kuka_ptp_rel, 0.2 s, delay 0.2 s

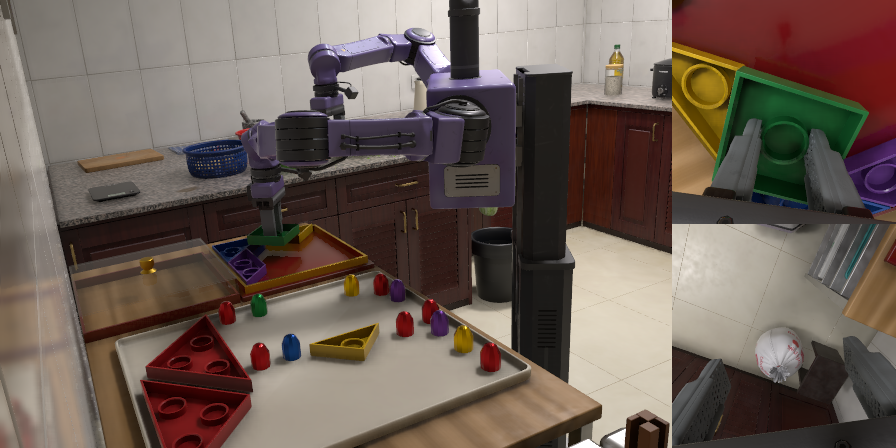R joints 150 61 46 123 85 104 -140, 400 -245 200, 0 0 -100, 36 93 0, 94. L joints 98 31 77 99 -55 -96 93, 490 82 59, 0 0 -100, 4 100 0, 37. Torso joints 726. Base. Camera 94 1388 502, 18 -93 -31, -98 -16 -8

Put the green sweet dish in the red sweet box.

L: PTP_REL {A1 -0.35, A2 0.01, A3 -0.21, A4 0.03, A5 -0.55, A6 0.45, A7 -0.13}
L: GRIP(29.0)
